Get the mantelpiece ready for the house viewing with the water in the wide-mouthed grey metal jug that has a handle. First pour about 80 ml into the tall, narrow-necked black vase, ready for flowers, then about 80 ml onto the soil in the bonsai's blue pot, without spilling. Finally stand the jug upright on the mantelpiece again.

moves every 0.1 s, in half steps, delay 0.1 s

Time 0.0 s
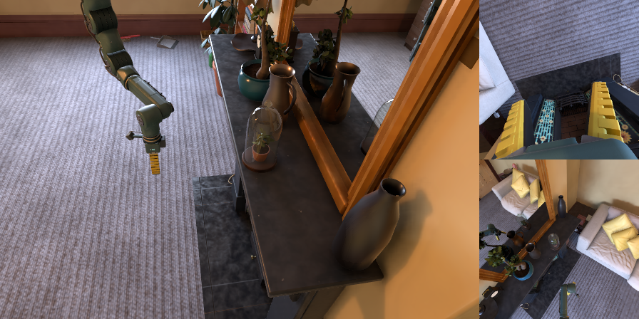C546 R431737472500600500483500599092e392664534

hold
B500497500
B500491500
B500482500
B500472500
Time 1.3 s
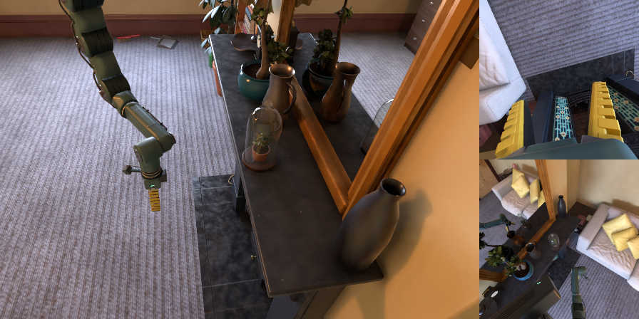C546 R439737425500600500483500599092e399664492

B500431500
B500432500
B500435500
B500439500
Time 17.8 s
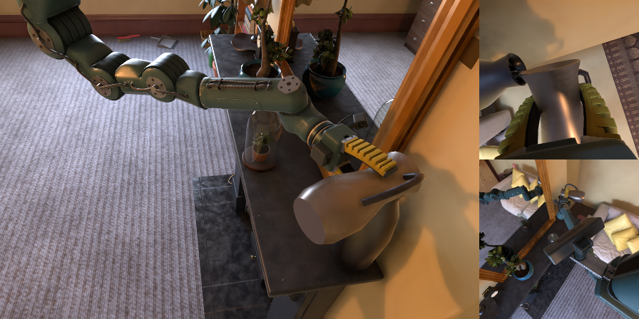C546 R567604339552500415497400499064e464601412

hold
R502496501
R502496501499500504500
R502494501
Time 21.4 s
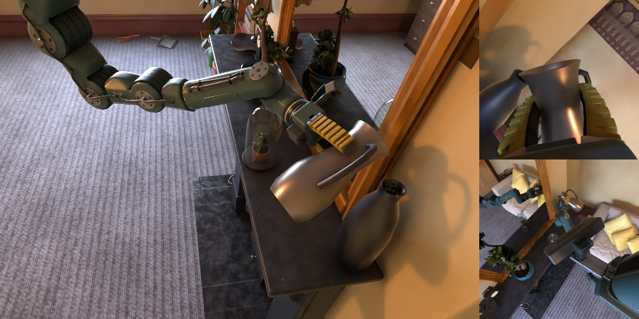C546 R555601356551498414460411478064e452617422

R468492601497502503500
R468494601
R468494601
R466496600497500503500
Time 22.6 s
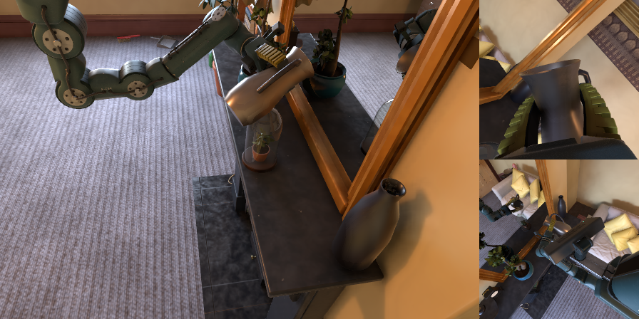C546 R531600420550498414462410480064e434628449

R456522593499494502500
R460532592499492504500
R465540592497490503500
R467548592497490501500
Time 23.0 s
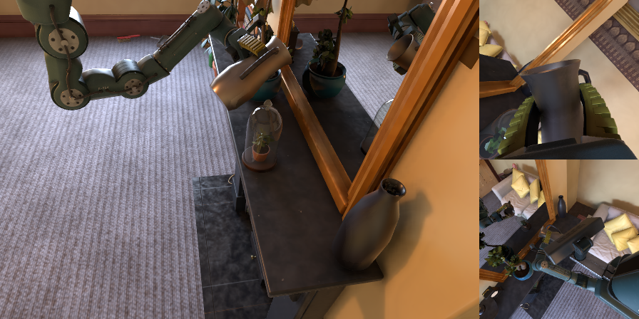C546 R522605440554499416463410478064e427631455

R469550591497488501500
R472552590497486501500
R472554588497486503500
R474558588497486503500
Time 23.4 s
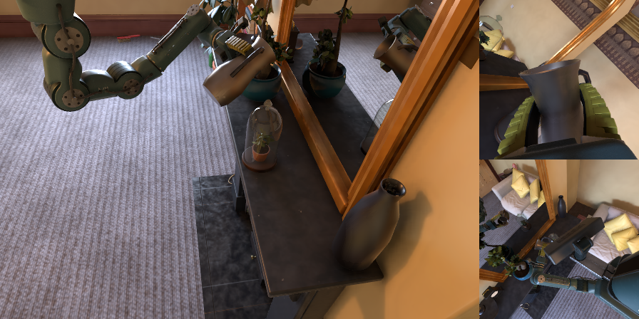C546 R515615460561498421465410475064e422635459

R477560587497486501500
R477560587497486501500
R475558587497486503500
R477556585497486503500
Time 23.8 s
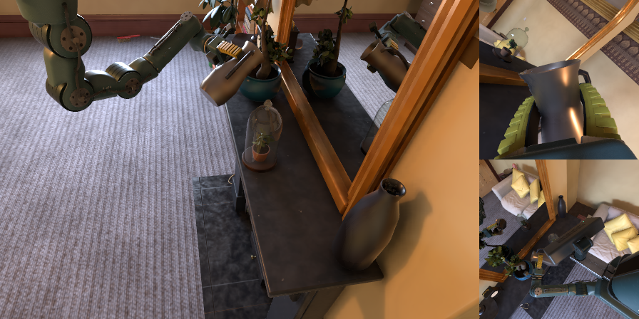C546 R510628479569498427467410471064e419638464

R479556581497486501500
R480548571497486501500
R483538557497488503500
R490526541
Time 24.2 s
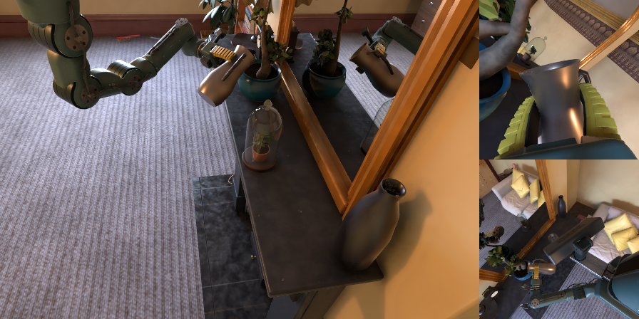C546 R505639496576498435470410469064e418640470

R494516525499496504500
R498506512
R501500504497498501500
hold
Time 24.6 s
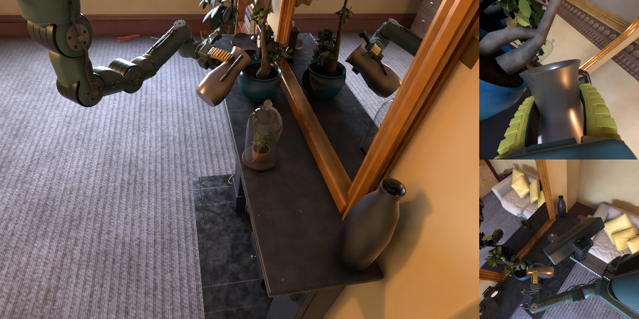C546 R503644502578499437472410467064e418640473

R500498500
hold
R501498503494500504500
R503496505489500507500
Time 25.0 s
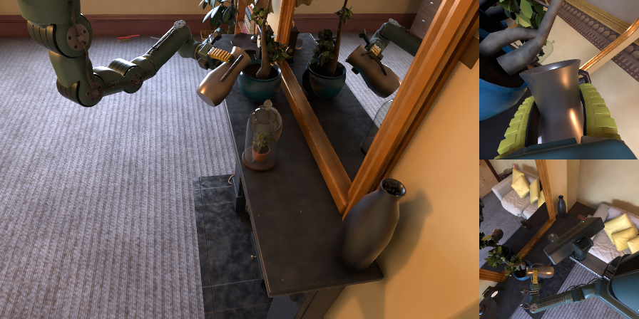C546 R503644502578498438472410467064e418640473

R506496508484500511500
R507498511480500516500
R508498513478500520500
R508498515477500520500
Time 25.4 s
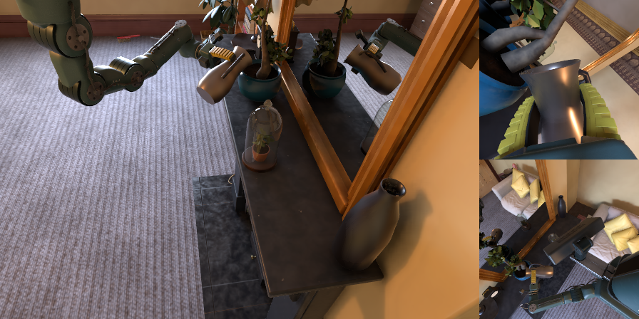C546 R504644504578498438479405477064e419639475

R508494513477500520500
R507492511479500518500
R506490506484500516500
R505494504485500512500
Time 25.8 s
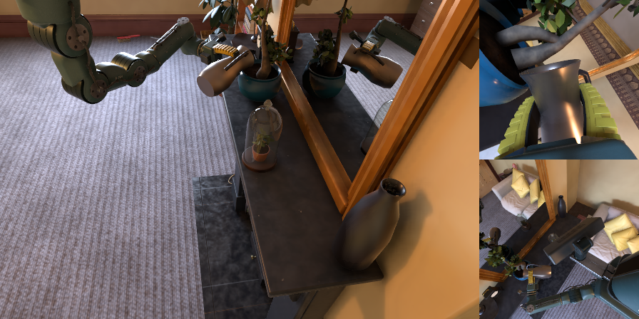C546 R506643507578499438492401492064e421636477

R503492503489500509500
R503494503491500508500
R501494503494500506500
R501496503494500504500
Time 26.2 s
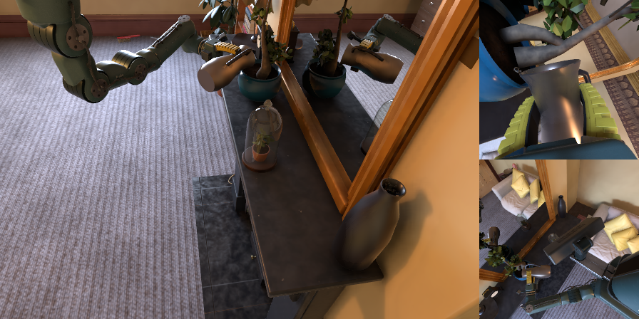C546 R506642507578500438499400499064e421635478

R501496503495500503500
R502496501495500503500
hold
R502498501496500505500
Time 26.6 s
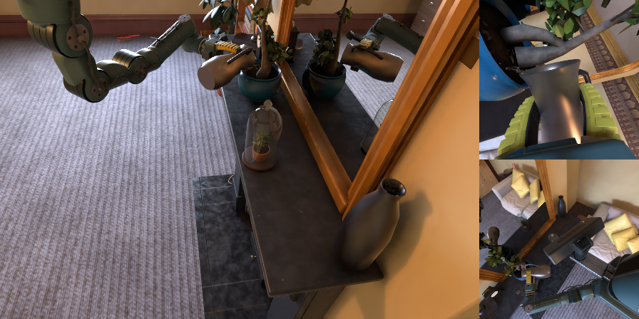C546 R507642508578500438501400502064e421635478

R501496503
R501496503495500503500
R502496501495500503500
R502496501
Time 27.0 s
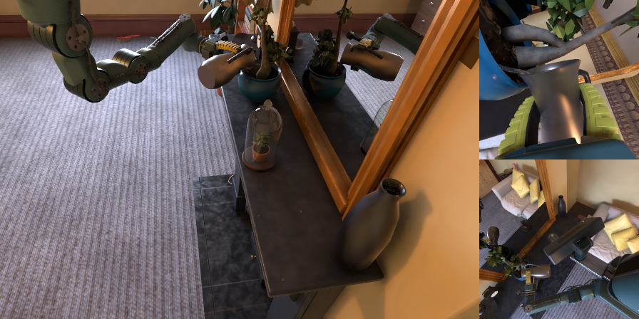C546 R507641508578500438502400503064e422634479

R502496501497500503500
R499496502494500504500
hold
R501496503497500503500
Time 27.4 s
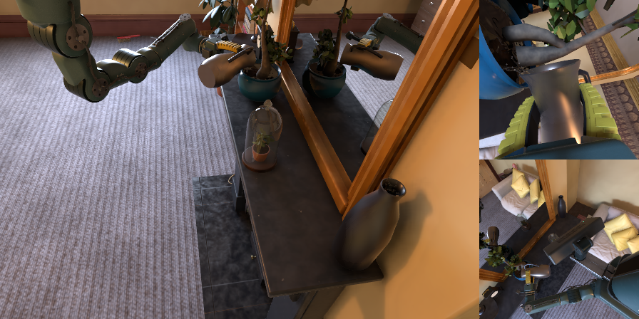C546 R507641508578500438504400505064e422634479

R502496501497500503500
R502496501495500503500
R502498501494500504500
hold
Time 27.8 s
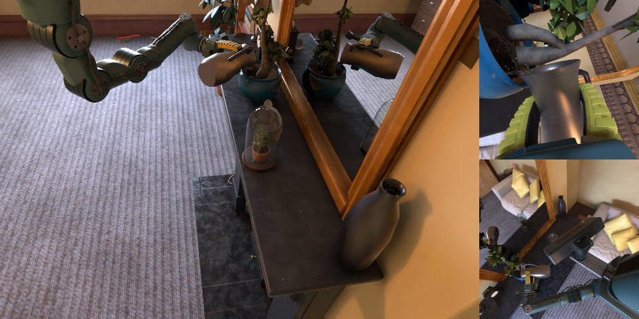C546 R507641508578500438505400506064e422634479

R501496503497500503500
R501496503495500503500
hold
hold
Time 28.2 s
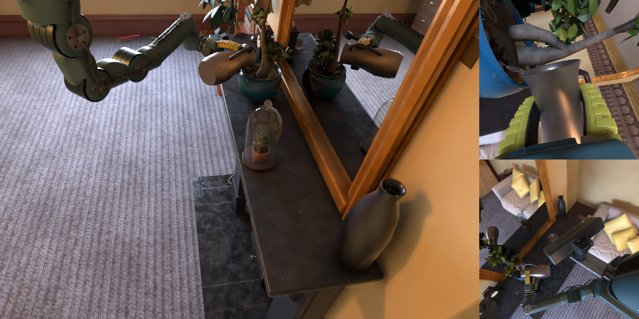C546 R507640508578500438507401508064e422634479

R497504497508500494500
R494510492518500485500
R493514489522500480500
R492512491522500480500
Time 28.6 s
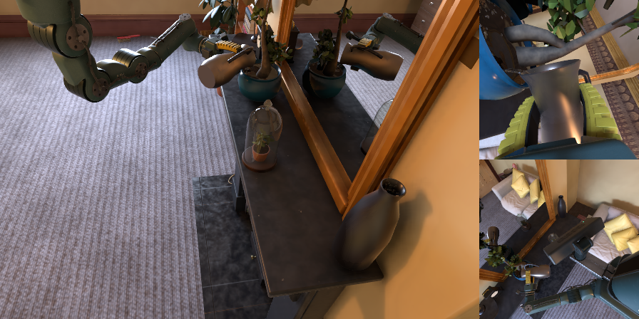C546 R507642508578500438501400501064e421635478

R491510490523500480500
R491504490523500480500
R491502489522500480500
R492500491522500480500
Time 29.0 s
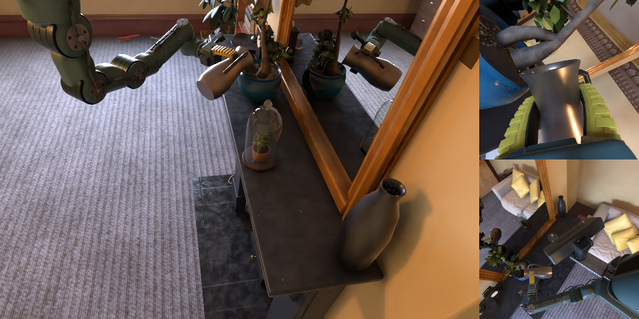C546 R505644505578499438485403482064e420638476

R494502492516500484500
R497500497510500491500
R499500497503500497500
hold
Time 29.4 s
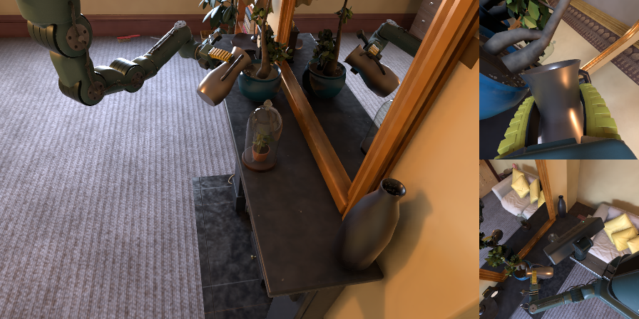C546 R503645504578498438472409469064e419640474

hold
hold
hold
hold
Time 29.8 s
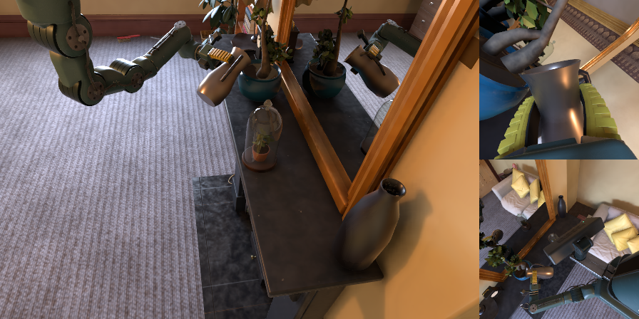C546 R503645504578498438472409468064e418640474

hold
hold
hold
hold
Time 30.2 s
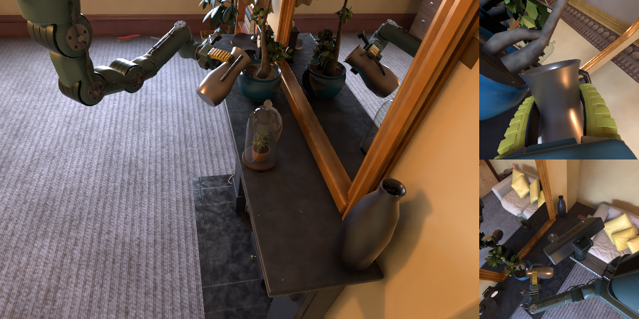C546 R503645504578498438472409468064e418640474

hold
hold
hold
hold
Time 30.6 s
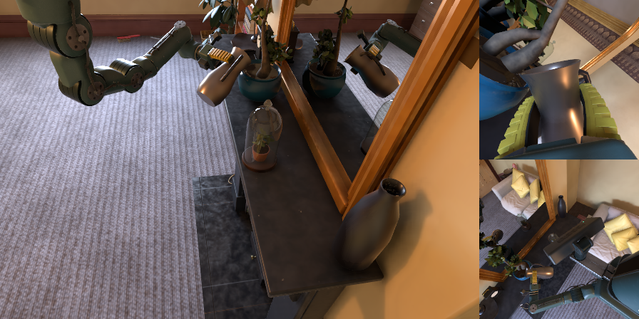C546 R503645504578498438472409468064e418640474

hold
hold
hold
R500496500
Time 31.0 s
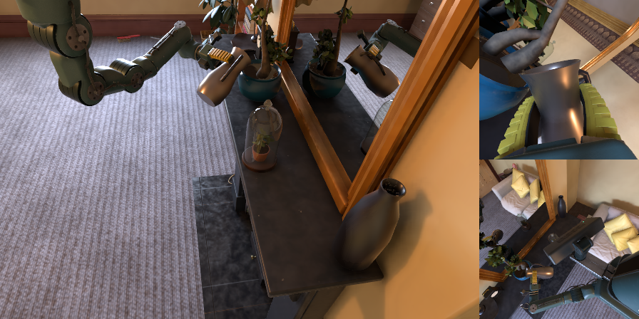C546 R503645504578498438472409468064e418640474

R494494494501500498500
R490492486506500496500
R493488478510498491500
R503486473515496488500
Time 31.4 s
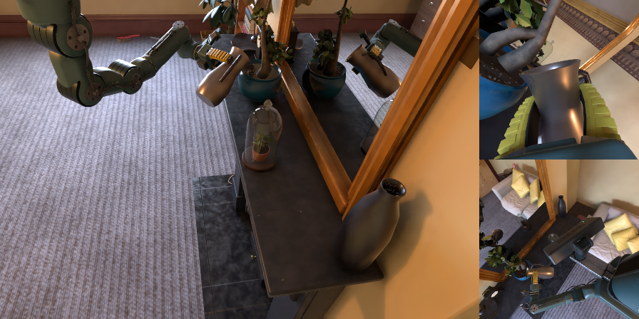C546 R502644502578498438470411466064e417641473

R518486466520494486500
R533486465523490482500
R546484463523488480500
R553486463525486481500
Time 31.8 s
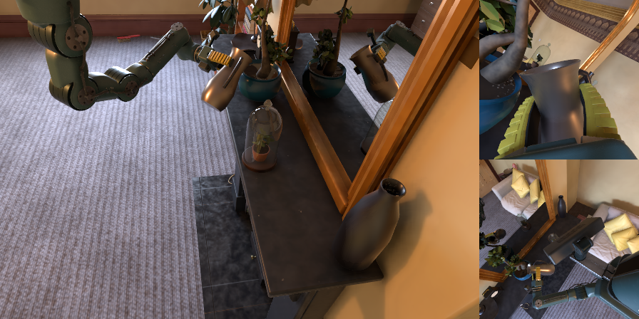C546 R505641495581498442462421451064e415644466

R563484462527486482500
R570484462527486484500
R566484467527484484500
R556486472527484484500
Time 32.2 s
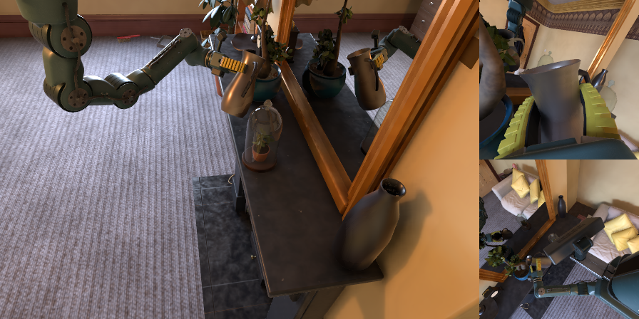C546 R518639487586497450458440432064e417645460

R549488479528484486500
R548488483530484487500
R546488484530484487500
R545490486530484487500
